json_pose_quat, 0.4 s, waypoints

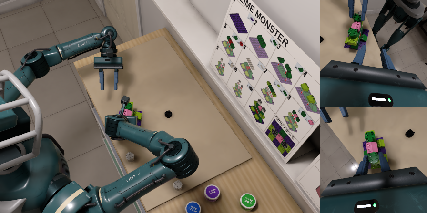R 430 -9 107, 49 37 -79, 61 -79 1, 30. L 490 136 131, -61 -47 -64, -62 79 0, 43. Base. Camera 2 -597 1242, 41 38 -83, 65 -76 -4
{"right": {"position": [0.430, -0.009, 0.107], "rotation": [0.102, -0.894, -0.305, -0.310], "gripper": 0.030}, "left": {"position": [0.490, 0.136, 0.131], "rotation": [0.402, 0.296, -0.855, 0.138], "gripper": 0.043}, "base": [0.000, 0.000, 0.000]}

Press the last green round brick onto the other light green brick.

{"right": {"position": [0.429, -0.007, 0.098], "rotation": [0.103, -0.895, -0.308, -0.306], "gripper": 0.018}, "left": {"rotation": [0.402, 0.296, -0.856, 0.138]}}
